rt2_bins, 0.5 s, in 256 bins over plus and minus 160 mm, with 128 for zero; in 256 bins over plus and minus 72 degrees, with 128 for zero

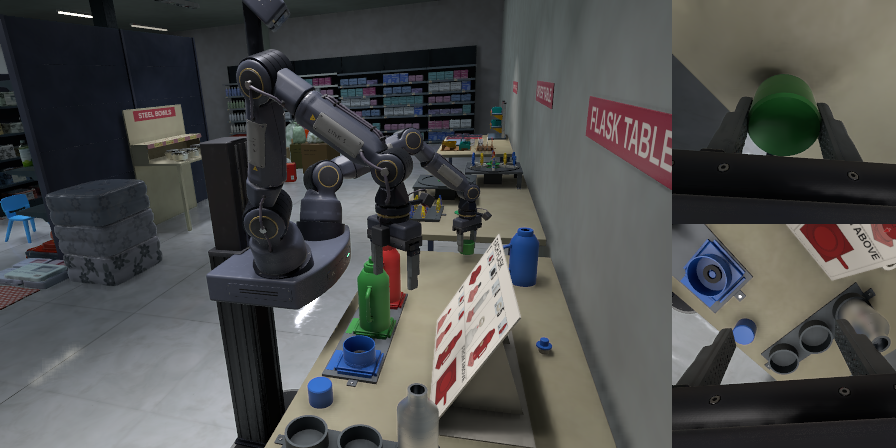R 399 -318 308, 0 0 -100, 81 -58 0, 90. L 509 542 51, 0 0 -100, -65 -76 0, 55. Base. Camera 566 -1139 690, -31 90 -30, 95 31 -6

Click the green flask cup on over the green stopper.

0 128 128 128 128 128 128 47 98 54 168 128 128 128 150 128 128 128
